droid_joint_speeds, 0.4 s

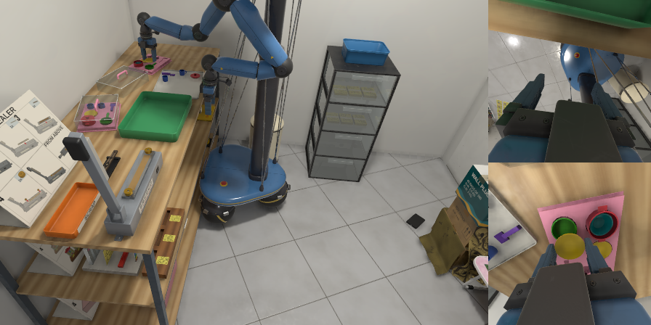R joints 3 27 76 0 -104 -79, 595 -241 65, -1 0 -100, 97 -25 -1, 57. L joints 0 -49 143 0 -94 0, 149 216 51, 0 0 -100, 0 -100 0, 94. Torso joints 691. Base. Camera -105 1597 890, 4 -76 -65, -99 -10 6

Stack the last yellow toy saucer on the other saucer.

[0.23, 0.44, -0.75, 0.00, 0.31, -0.23, 0.45, 0.02, -0.01, 0.00, 0.00, 0.01, -0.02, 0.00, 0.000, 0.000, 0.000, 0.000]
